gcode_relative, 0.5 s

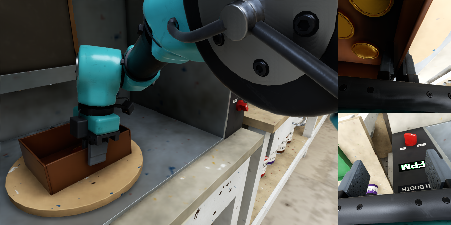R 615 -301 252, 3 3 -100, -3 100 3, 89. L 764 187 62, -1 17 -99, -100 -6 0, 8. Camera 369 362 346, 64 -65 -40, -71 -71 2

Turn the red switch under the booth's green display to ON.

T1 G91 G1 X-0.9 Y14.5 Z-34.1 A10.4 B-22.5 C10.5 S39.7
T2 G91 G1 X0.0 Y-0.1 Z1.1 A0.0 B-0.3 C0.1 S46.2
